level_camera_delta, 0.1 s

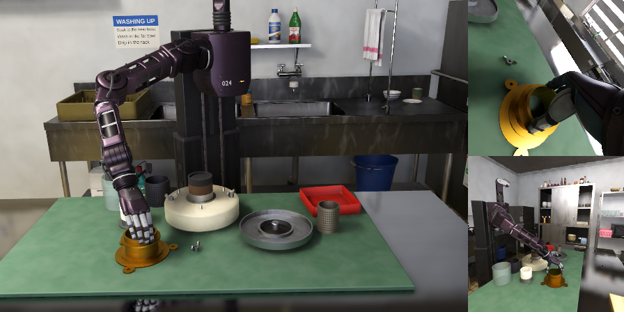R -245 527 974, 0 100 0, 54 0 -84, 77, tips 12 -4 105, 18 85 105, 3 86 105, -10 84 102, -24 82 89. Base. Camera 601, -1 32 95, 100 2 0

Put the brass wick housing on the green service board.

R499500500500500500503t500497500i500503499m500503500r500503500l500503499 B500500500
